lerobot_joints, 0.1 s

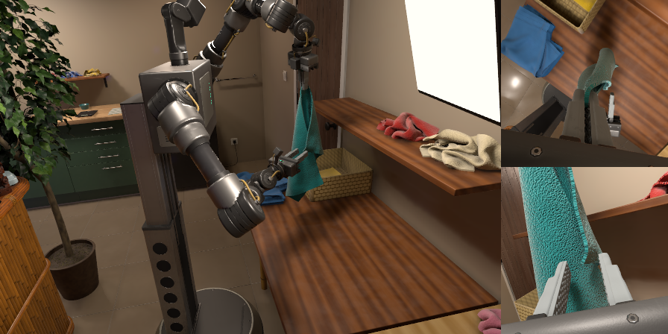R joints 38 36 -99 118 51 -8 -151, 472 -31 365, 70 69 19, 71 -71 0, 34. L joints 143 -13 -124 82 -73 53 24, 491 28 608, 7 25 -97, 56 -81 -17, 3. Torso joints 939. Base. Camera 343 -1200 822, -5 92 -40, 100 3 -6
{"right_j1.pos": 38.4, "right_j2.pos": 35.6, "right_j3.pos": -98.6, "right_j4.pos": 118.5, "right_j5.pos": 50.6, "right_j6.pos": -8.2, "right_j7.pos": -150.7, "right_grip.pos": 31, "left_j1.pos": 143.3, "left_j2.pos": -12.7, "left_j3.pos": -123.7, "left_j4.pos": 82.2, "left_j5.pos": -73.2, "left_j6.pos": 53.2, "left_j7.pos": 23.8, "left_grip.pos": 3, "t1.pos": 939.4, "forward.pos": 0.0, "left.pos": 0.0, "turn_left.pos": 0.0}

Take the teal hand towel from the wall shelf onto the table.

{"right_j1.pos": 39.3, "right_j2.pos": 33.2, "right_j3.pos": -97.6, "right_j4.pos": 116.3, "right_j5.pos": 49.7, "right_j6.pos": -9.7, "right_j7.pos": -149.7, "right_grip.pos": 31, "left_j1.pos": 143.3, "left_j2.pos": -12.8, "left_j3.pos": -123.7, "left_j4.pos": 82.2, "left_j5.pos": -73.2, "left_j6.pos": 53.3, "left_j7.pos": 23.9, "left_grip.pos": 1, "t1.pos": 939.4, "forward.pos": 0.0, "left.pos": 0.0, "turn_left.pos": 0.0}
